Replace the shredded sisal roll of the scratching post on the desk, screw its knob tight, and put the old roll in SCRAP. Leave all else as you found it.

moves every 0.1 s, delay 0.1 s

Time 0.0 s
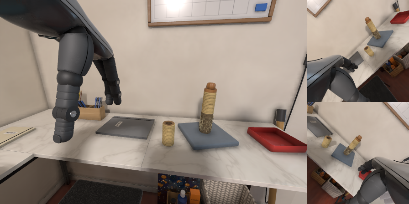C518 R579514298500600500515500599096t515488623i521606624m504606625e619516246 L481517299500600500485500401096t515512623i521394624m504394625e414504287 E509518

hold
E499510
E496535
E492567
E488593
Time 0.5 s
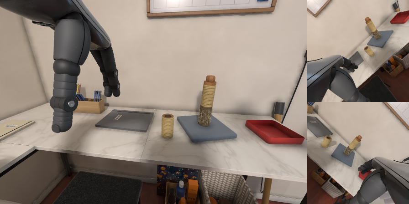C522 R578512298500600500514500599096t515488623i521606624m504606625e619515247 L480516298500600500486500401096t515512623i521394624m504394625e414503286 E508522

E487602
E489591
E493561
hold
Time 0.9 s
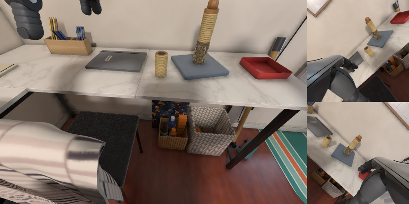C546 R575505305500600500509500600096t515488623i521606624m504606625e618508256 L477509299500600500491500400096t515512623i521394624m504394625e411496283 E505546

hold
hold
hold
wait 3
R500498499 L500498499
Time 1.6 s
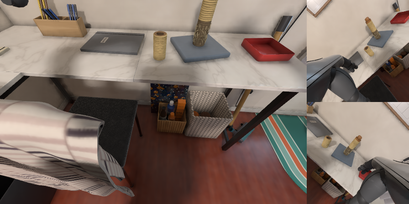C550 R574504306500600500508500600096t515488623i521606624m504606625e618507258 L476508300500600500492500400096t515512623i521394624m504394625e411495283 E505550

R500493499e499494498 L500493499e500494498
R500488498e499489496 L500488498e500489496
R499483497501500500500e498485495 L500483497501500500500e500485494
R500480498e497483496 L500480499e501484494
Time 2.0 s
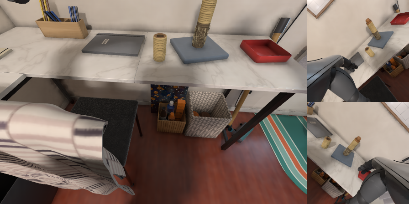C550 R574504307500600500508500600096t515488623i521606624m504606625e617508259 L476507301500600500492500400096t515512623i521394624m504394625e411496285 E505550

R500476500e494480498 L500476500e502482494
R500474499e494479498 L500475499e503481494
R500476499e495480498 L500477499e502482494
R500481500e497482496 L500481500e501483495
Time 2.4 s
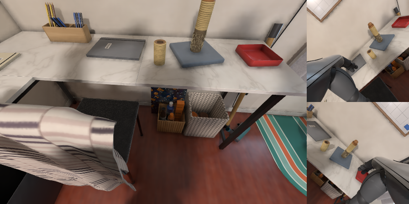C550 R574502312500600501508499600096t515488623i521606624m504606625e616508263 L477506306500600501492501400096t515512623i521394624m504394625e412496287 E505550

R500480500e496481496 L500480500e501482495
R500478500e496480496 L500478499e501481494
R500478500e496480496 L500478499e501481494
R500478500e496480496 L500478500e501482494
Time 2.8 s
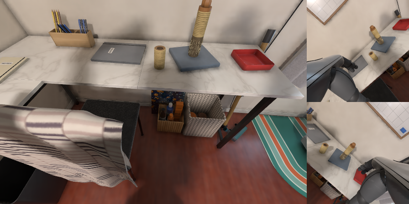C550 R575503317500600501508499600096t515488623i521606624m504606625e614509267 L477506311500600501492501400096t515512623i521394624m504394625e414498290 E505550

R500479500e496481497 L500479501e501483495
R500479500e496481497 L500479500e501482495
R500478500e496480496 L500478500e501481494
R500479500e496480496 L500479500e501482495
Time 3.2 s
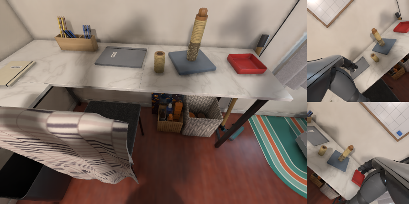C550 R575503322500600501508500600096t515488623i521606624m504606625e613511270 L477507316500600501492501400096t515512623i521394624m504394625e415500293 E505550

R500479501e496480497 L500479501e502482495
R500478501e495480497 L500478501e502481495
R500478500e496480497 L500478500e502481495
R500478500e495479497 L500478500e502481495
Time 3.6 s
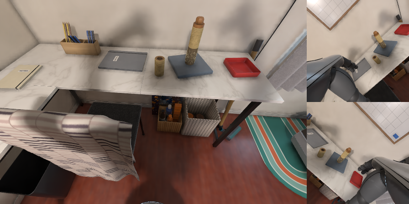C550 R576504327500600501508500600096t515488623i521606624m504606625e611512274 L478508321500600501492501400096t515512623i521394624m504394625e416502295 E505550

R500479501e495480497 L500478501e502481495
R500480501e496481497 L500480501e502482495
R500480501e495482498 L500480501e502483496
R500480501e495482498 L500481500e502483496
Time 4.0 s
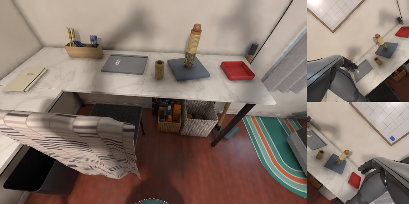C550 R576504332500600500508500600096t515488623i521606624m504606625e609512277 L478508326500600501492501400096t515512623i521394624m504394625e417503298 E505550

R500482501e496483498 L500482501e502483496
R500482501e496483498 L500482501e502484497
R500482501e496482498 L500482501e502483497
R500485501e498483497 L500484501e500484497
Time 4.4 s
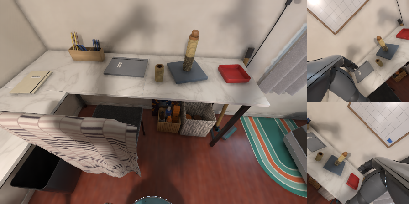C550 R577505336500600500508500600096t515488623i521606624m504606625e608514280 L479509330500600501492501400096t515512623i521394624m504394625e419505300 E505550

R500489501e499487498 L500489501e500487497
R500494502500500500500e498493499 L500494502499500500500e500493499
R500499502499500500500
hold
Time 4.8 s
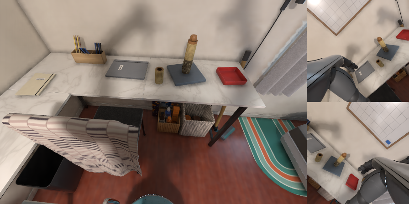C550 R577507340500600500508500600096t515488623i521606624m504606625e607514282 L479511334500600500492500400096t515512623i521394624m504394625e419506302 E505550

hold
hold
hold
B501499500
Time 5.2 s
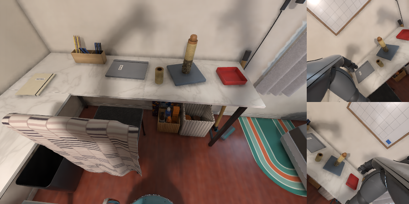C550 R577507340500600500508500600096t515488623i521606624m504606625e607514282 L479511333500600500492500400096t515512623i521394624m504394625e419506302 E505550

B506492500
B514482500
B523471500
B530462499
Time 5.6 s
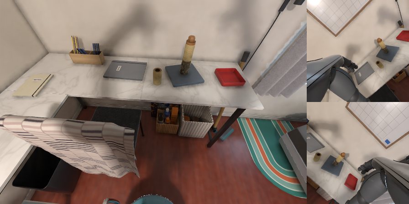C550 R577507339500600500508500600096t515488623i521606624m504606625e606514282 L479511333500600500492500400096t515512623i521394624m504394625e418506301 E505550

B534457499
B536454500
B536454500
B533457500
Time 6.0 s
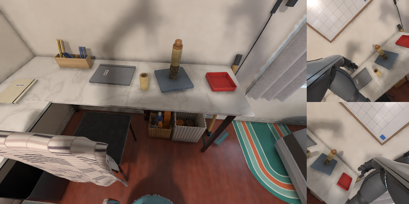C550 R577507339500600500508500600096t515488623i521606624m504606625e604514280 L479511333500600500492500400096t515512623i521394624m504394625e416506300 E505550

B528464499
B522473499
B514483500
B506493500
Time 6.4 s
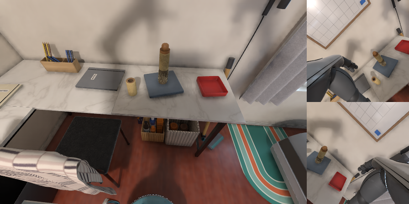C550 R577507339500600500508500600096t515488623i521606624m504606625e605514281 L479511333500600500492500400096t515512623i521394624m504394625e417506300 E505550

B506498500
B514497500
B526494500
L503502505 B537491500
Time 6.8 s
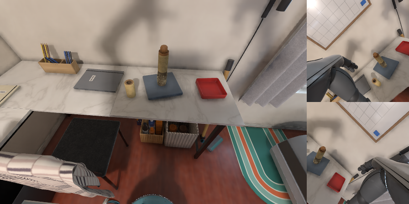C550 R577507339500600500508500600096t515488623i521606624m504606625e607514282 L479510333500600500492500400096t515512623i521394624m504394625e419506301 E505550

B546489500
B553487500
B558486500
B561485500
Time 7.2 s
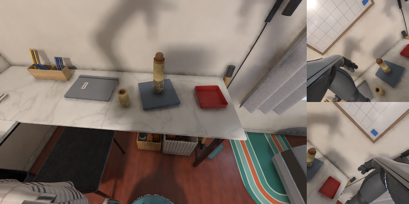C550 R577507339500600500508500600096t515488623i521606624m504606625e606514279 L479511333500600500492500400096t515512623i521394624m504394625e418506299 E505550

B563485500
B562485501
B559486501
B555487500
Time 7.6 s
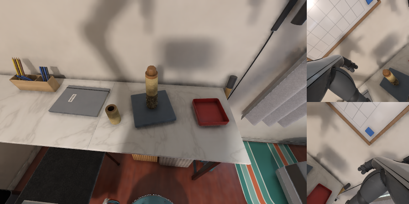C550 R577507339500600500508500600096t515488623i521606624m504606625e606514279 L479511333500600500492500400096t515512623i521394624m504394625e418506298 E505550

B549488500
B541490500
B532493500
B521495500
